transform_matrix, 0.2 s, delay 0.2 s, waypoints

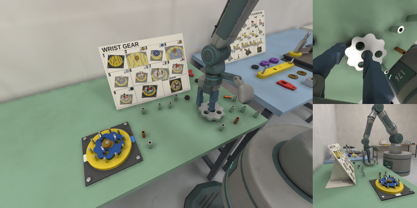R 368 -105 35, -18 1 -98, -98 2 18, 50. Camera 175 368 499, 57 -45 -69, -65 -76 -4
matrix: -0.024 -0.983 -0.182 0.368 -1.000 0.023 0.008 -0.105 -0.003 0.182 -0.983 0.035; gripper: 0.050

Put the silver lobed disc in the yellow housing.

matrix: 0.139 -0.974 -0.181 0.394 -0.990 -0.136 -0.025 -0.024 -0.001 0.183 -0.983 0.088; gripper: 0.046
